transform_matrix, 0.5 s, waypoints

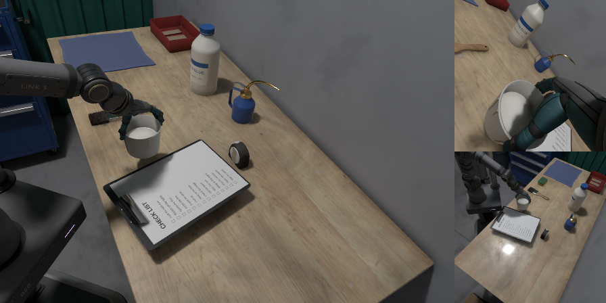R 270 355 143, -1 0 -100, 50 86 0, 81, tips 13 -14 101, 17 97 99, 3 94 104. Camera 608 -216 717, -12 70 -70, 96 27 11
matrix: -0.864 0.503 -0.005 0.270 0.503 0.864 0.001 0.355 0.005 -0.002 -1.000 0.143; gripper: 0.081; thumb: 0.013 -0.014 0.101; index: 0.017 0.097 0.099; middle: 0.003 0.094 0.104

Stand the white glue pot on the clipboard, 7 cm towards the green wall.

matrix: -0.863 0.505 -0.002 0.357 0.505 0.863 0.001 0.339 0.003 0.000 -1.000 0.136; thumb: 0.011 -0.003 0.104; index: 0.018 0.090 0.103; middle: 0.004 0.086 0.105
